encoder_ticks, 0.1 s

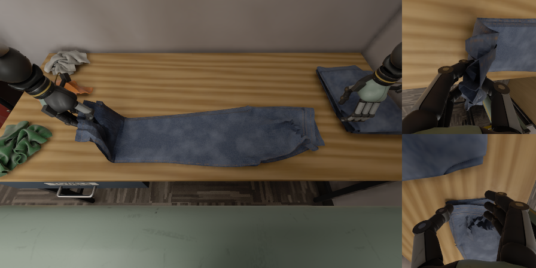R joints 113 63 -130 78 -73 14 -76, 524 -537 903, 0 1 -100, -100 1 0, 60, tips 0 -40 145, 23 38 147, 0 38 147, -23 37 147. L joints 109 75 -113 109 -76 13 -145, 455 380 932, 1 -22 -98, 0 -98 22, 1, tips 0 7 142, 23 8 142, 0 -11 149, -23 8 141. Torso joints 721. Base. Head 0 60. Camera 121 0 1431, 49 0 -87, 0 -100 0
3328,2761,568,2931,1221,2213,1183,60,0,-40,145,23,38,147,0,38,147,-23,37,147,3289,2896,764,3292,1181,2199,397,1,0,7,142,23,8,142,0,-11,149,-23,8,141,721,0,0,2048,2049,2734

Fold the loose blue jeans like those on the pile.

3332,2761,568,2932,1217,2213,1182,60,0,-40,145,23,38,147,0,38,146,-23,38,147,3345,2861,724,3343,1190,2195,478,0,0,-17,126,23,16,137,0,16,136,-23,14,138,718,0,0,2048,2049,2734
